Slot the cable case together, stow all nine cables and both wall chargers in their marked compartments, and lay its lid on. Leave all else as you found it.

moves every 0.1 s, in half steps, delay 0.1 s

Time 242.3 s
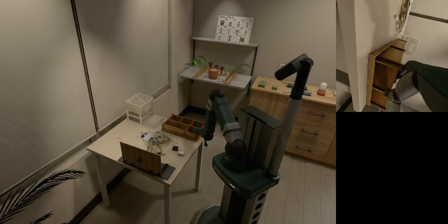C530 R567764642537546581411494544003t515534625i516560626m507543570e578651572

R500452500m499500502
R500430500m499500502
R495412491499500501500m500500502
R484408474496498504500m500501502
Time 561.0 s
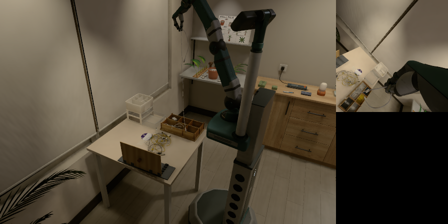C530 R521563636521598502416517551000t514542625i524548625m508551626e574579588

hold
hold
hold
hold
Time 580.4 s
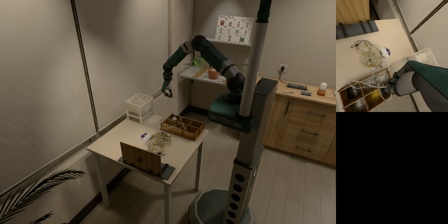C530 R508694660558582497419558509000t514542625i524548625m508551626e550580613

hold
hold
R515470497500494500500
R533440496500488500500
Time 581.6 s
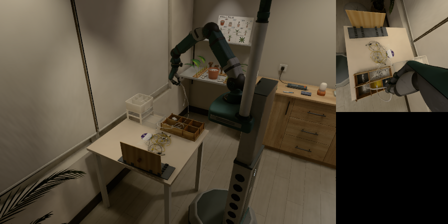C530 R523665658558581509419558494000t514542625i524548625m508551626e566558602

R536432491500486500500
R537432489500486500500
R535432488498488499500
R535432488499488497500
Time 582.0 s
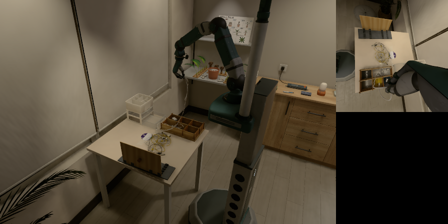C530 R532649656556581516420558485000t514542625i524548625m508551626e576549593

R534432490498488499500
R534438490498488499500
R523460492498492499500
hold
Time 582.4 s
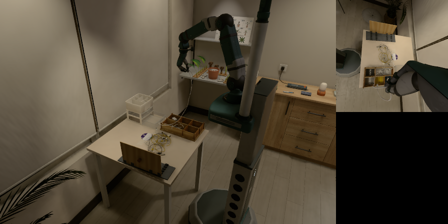C530 R538637654555581520422559478000t514543625i524548625m508551626e581546588

hold
hold
R500500500500500500500
hold
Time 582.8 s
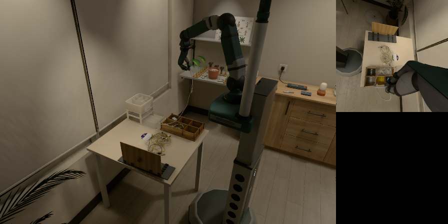C530 R539635654556581521423559477000t514543625i524548625m508551626e582545587

hold
R498500499
hold
hold
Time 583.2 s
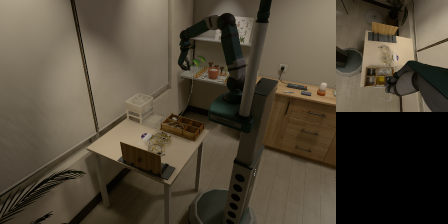C530 R539635653555581521423559477000t514543625i524548625m508551626e582545587

hold
hold
hold
R497478526500518500500
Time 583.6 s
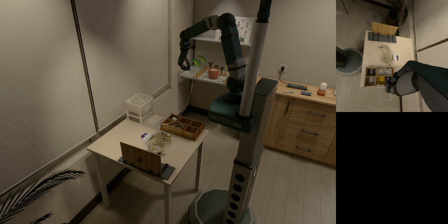C530 R539635653555581521423559477000t514543625i524548625m508551626e582545587

R491456551499538502500
R490444566499546502500
R490444566499546502500
R492444562499548502500
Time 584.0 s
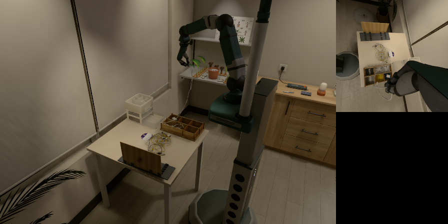C530 R537628661558581509419559493000t514543625i524548625m508551626e580547592

R491446559499548502500
R490448561499550502500
R487452562499552502500
R485454561501554503500
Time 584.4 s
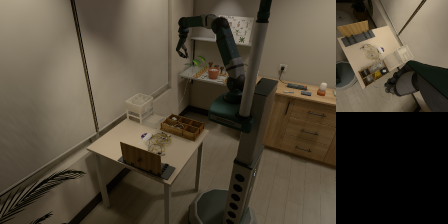C530 R535615674556581485422558525000t514543625i524548625m508551626e575555604

R484456560501556503500
R482456559499558502500
R484460555499556502500
R492476534499536502500
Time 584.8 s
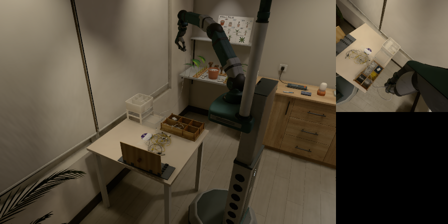C530 R531607684547582467435557550000t514543625i523548625m508551626e571564614

R497492512
hold
hold
hold
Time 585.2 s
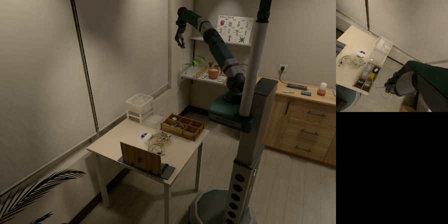C530 R530604688540582460443557560000t514543625i523548625m508551626e569572621

R501502503500500500500
hold
R501498498
hold
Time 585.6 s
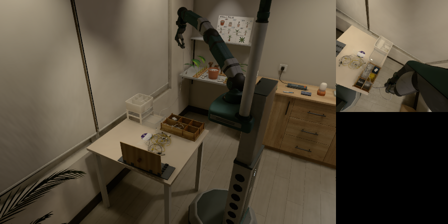C530 R530604689540582460443557560000t514543625i523548625m508551626e569572620

hold
hold
hold
hold
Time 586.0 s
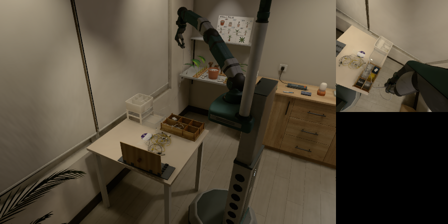C530 R530604688540582460443557560000t514543625i523548625m508551626e569571620

hold
hold
hold
hold
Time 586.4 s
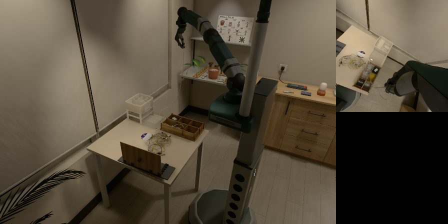C530 R530604688540582460443557560000t514543625i523548625m508551626e569571620

hold
hold
hold
hold
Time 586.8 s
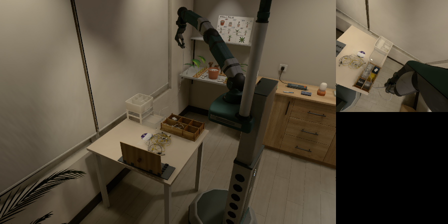C530 R530604688540582460443557560000t514543625i523548625m508551626e569571620

hold
R489478482502496501500
R481458466503494502500
R475446455503492502500
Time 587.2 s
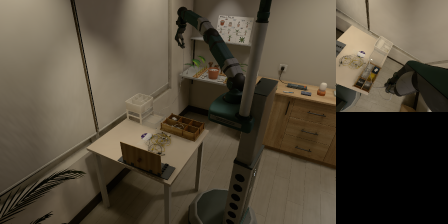C530 R529601687540583461442556559000t514543625i523548625m508551626e569569618

R477446456503492502500
R476446461503492502500
R477448459503492502500
R477450456503492502500
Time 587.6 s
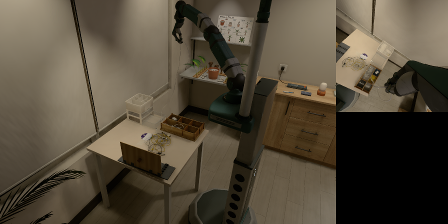C530 R524590678541584466438554557000t514543625i523548625m508551626e568565613

R480452456502492501500
R485462454498492499500
R489474455497492498500
R497488454495494497500
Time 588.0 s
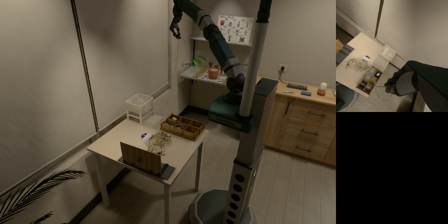C530 R520582669543585469434553554000t514543625i523548625m508551626e567561608

R505504456493498496500
R512524472493504496500
R519540488497510498500
R522550499498514499500
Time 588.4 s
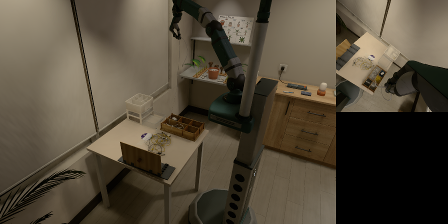C530 R521583662545582466435557551000t514543625i523548625m508551626e569557603

R524554502500516500500
R525556505500518500500
R524560507502520501500
R523564509500522500500
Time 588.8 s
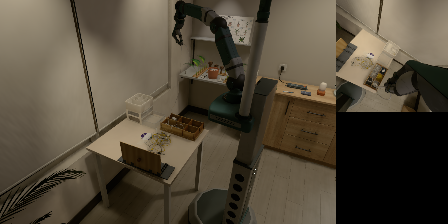C530 R526594662541582460442557557000t514543625i523548625m508551626e575552598

R522564510500524500500
R522564510500526500500
R523566509502526501500
R523566509502526501500
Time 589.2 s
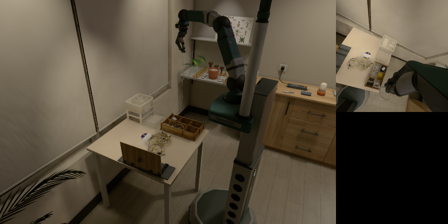C530 R530609664533582453454558567000t514543625i523548625m508551626e579550596

R521562508502524501500
R513540505500516500500
R505516503
hold
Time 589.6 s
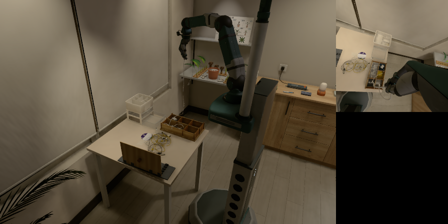C530 R534619665525582449463557573000t514543625i523548625m508551626e580549597

hold
hold
hold
hold
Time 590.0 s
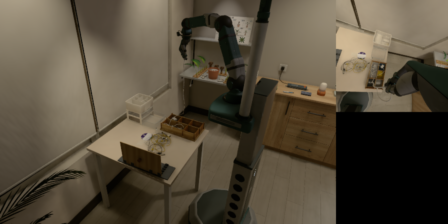C530 R534619665525582449463557573000t514543625i523548625m508551626e580549596

hold
hold
hold
hold
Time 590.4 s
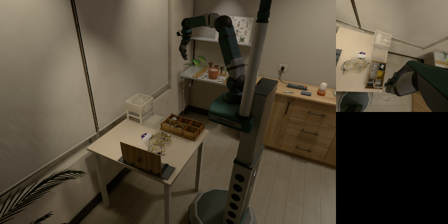C530 R534619665525582449463557573000t514543625i523548625m508551626e580549596

hold
hold
hold
hold
